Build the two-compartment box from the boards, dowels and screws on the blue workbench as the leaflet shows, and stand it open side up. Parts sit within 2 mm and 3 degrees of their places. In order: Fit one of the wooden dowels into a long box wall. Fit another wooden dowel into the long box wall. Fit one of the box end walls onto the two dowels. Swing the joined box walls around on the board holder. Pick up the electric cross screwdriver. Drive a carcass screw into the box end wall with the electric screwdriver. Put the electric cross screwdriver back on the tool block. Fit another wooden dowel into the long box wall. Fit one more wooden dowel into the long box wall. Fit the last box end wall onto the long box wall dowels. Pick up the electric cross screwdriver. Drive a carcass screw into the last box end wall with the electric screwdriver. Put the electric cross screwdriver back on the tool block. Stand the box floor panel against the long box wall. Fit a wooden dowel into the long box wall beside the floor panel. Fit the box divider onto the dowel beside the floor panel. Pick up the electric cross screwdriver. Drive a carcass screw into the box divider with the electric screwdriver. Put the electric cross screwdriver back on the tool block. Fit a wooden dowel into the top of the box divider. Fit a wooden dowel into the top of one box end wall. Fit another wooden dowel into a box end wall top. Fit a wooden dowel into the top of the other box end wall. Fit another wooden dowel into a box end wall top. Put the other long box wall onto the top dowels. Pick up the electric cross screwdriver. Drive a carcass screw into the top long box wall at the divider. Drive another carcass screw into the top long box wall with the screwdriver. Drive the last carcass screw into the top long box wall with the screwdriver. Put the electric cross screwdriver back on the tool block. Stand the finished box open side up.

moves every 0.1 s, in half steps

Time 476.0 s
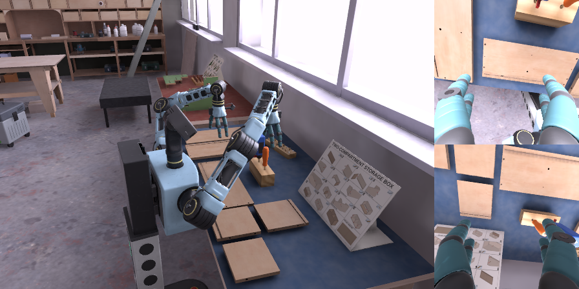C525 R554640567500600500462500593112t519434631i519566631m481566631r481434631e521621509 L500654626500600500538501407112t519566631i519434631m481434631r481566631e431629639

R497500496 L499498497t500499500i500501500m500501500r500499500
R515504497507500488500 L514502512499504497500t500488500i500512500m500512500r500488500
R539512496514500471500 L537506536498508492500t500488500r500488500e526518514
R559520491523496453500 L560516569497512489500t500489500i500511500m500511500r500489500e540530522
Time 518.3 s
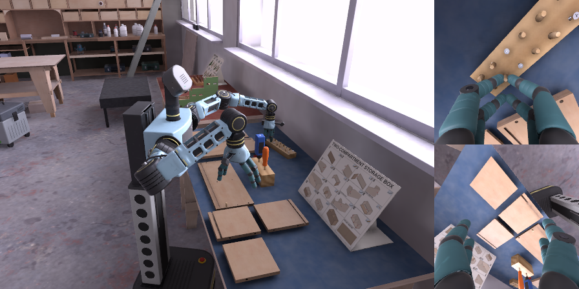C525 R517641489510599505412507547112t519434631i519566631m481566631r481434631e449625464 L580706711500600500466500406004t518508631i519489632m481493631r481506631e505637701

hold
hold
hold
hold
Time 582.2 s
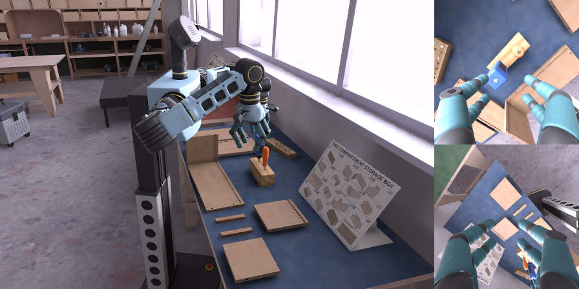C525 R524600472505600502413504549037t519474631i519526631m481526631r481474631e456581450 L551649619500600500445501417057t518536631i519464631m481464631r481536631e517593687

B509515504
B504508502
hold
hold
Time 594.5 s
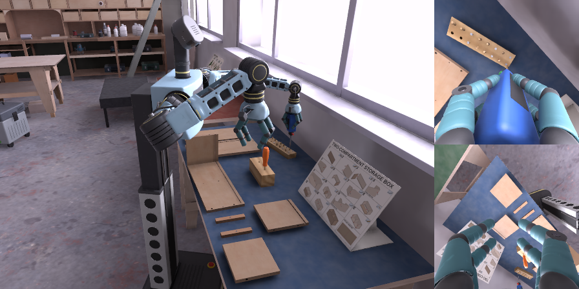C525 R528600476506600503412504548037t519474631i519526631m481526631r481474631e460581454 L603665669500600499582499443016t521514628i519482630m481484630r481516630e528600683

L496518500503500504500t495465476i502552444m502550445r502449444
L496526498i502552444m502550445r502449444
L496526498503500504500i502551444m502550445r502449444
L498520499i502551444m502550445r502449444
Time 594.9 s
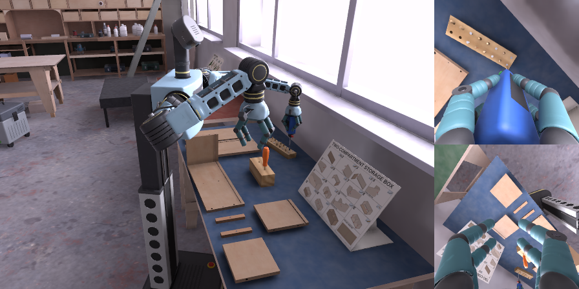C525 R528600476506600503412504548037t519474631i519526631m481526631r481474631e460581454 L603669668498600500582502443016t520515629i519483630m481484630r481516630e529601681

L497514501i502551444m502550445r502449444
L496510500i502551444m502550445r502449444
L496508500i502551444m502550445r502449444
L497508501i502551445m502550445r502449444
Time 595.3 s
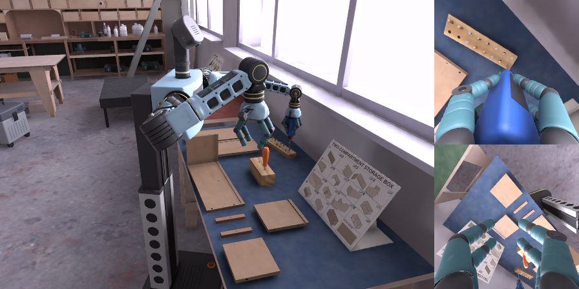C525 R528600476506600503412504548037t519474631i519526631m481526631r481474631e460581454 L603671668498600501582502443016t520515629i519483630m481484630r481516630e530602680

Li502551445m502550445r502449444
L497506501i502551445m502550445r502449444
Li502551445m502550445r502449444
Li502551445m502550445r502449444
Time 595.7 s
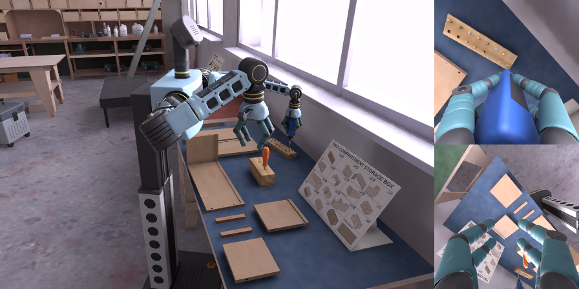C525 R527600475506600503412504548037t519474631i519526631m481526631r481474631e460581454 L603672668498600501582502443016t520515628i519483630m481484630r481516630e530602680

L497506501i502551445m502550445r502449444
Li502551445m502550445r502449444
Li502551445m503550445r502449444
L496504503i502551445m503550445r502449444
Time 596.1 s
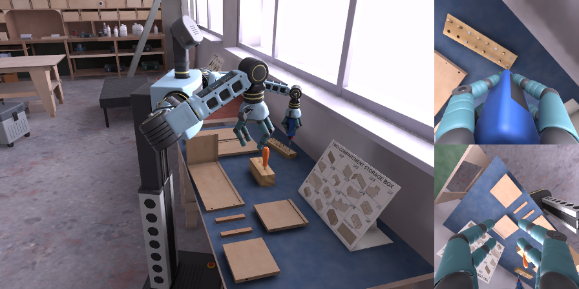C525 R527600475506600503412504548037t519474631i519526631m481526631r481474631e460581454 L603672668498600501582502443016t520515628i519483630m481484630r481516630e530602680

Li503551445m503550445r502449444
L498498504i503551444m503550444r503449443
L498486504i503551444m503550444r503449443
L496474503i503551444m503550444r503449443
